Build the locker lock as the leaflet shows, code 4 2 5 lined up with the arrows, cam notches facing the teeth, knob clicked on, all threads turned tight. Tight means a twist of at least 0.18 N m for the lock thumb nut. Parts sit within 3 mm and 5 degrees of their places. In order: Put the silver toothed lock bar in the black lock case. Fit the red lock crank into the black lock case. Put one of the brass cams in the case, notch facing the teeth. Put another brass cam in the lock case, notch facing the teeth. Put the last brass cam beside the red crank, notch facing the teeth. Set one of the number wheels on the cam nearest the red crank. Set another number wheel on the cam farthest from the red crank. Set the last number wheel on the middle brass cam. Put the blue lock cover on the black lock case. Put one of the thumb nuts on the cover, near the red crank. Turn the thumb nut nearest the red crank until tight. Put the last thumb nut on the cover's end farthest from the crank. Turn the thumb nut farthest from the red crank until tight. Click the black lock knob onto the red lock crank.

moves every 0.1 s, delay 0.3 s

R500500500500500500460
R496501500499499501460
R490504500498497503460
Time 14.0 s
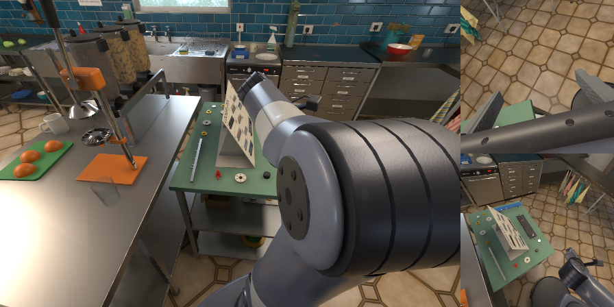C542 R559588350573567491484504401110e524529275

R482508499497494507460
R473511499495491510460
R466513499494489511460
R463515499494488512460
R463515499494487512500
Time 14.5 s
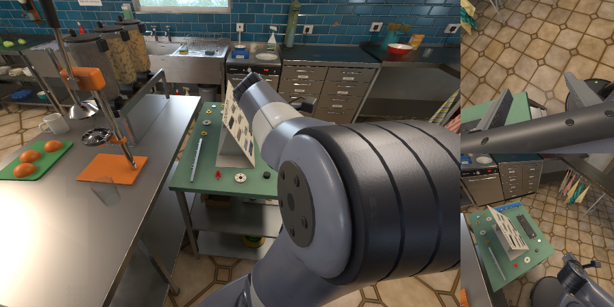C542 R553591350569572493491499400076e524529274

R463515500495487513500
R463515500496487513500
R462515499496486512500
R462514499497485512500
R461514499497485512500
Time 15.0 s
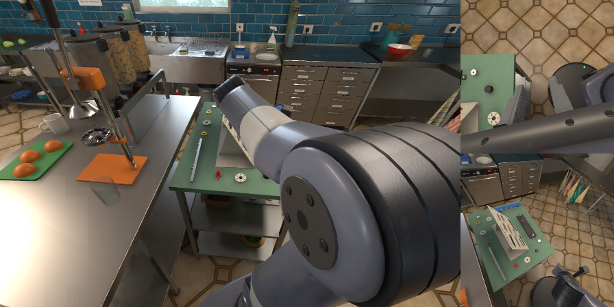C542 R533599350552585499516489402032e525529272

R462514499498485511500
R462514500499485511500
R462513500499485511500
R462513500500484511500
R462514500501484511500
